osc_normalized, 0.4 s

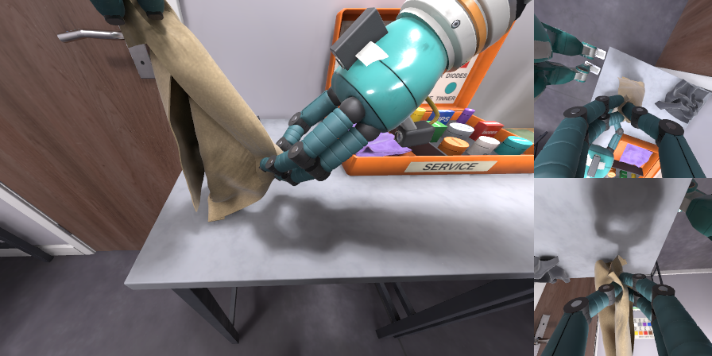R 355 -13 103, 1 67 -74, -100 0 -1, 0, tips 0 -8 146, 12 3 147, -12 5 148. L 349 86 239, 0 0 -100, 93 37 0, 0, tips 0 7 144, 12 -7 144, -12 -5 142. Base. Head 0 42. Camera 192 0 227, 74 0 -67, 0 -100 0

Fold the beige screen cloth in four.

[-0.032, -0.194, 0.197, -0.288, 0.001, -0.008, 1.00, 0.000, 0.000, 0.000, 0.000, 0.000, 0.000, 0.000, 0.000, 0.000, -0.019, 0.009, 0.008, 0.000, 0.000, 0.000, 1.00, 0.000, 0.000, 0.000, 0.000, 0.000, 0.000, 0.000, 0.000, 0.000, 0.000, 0.000, 0.000, 0.000, 0.000]
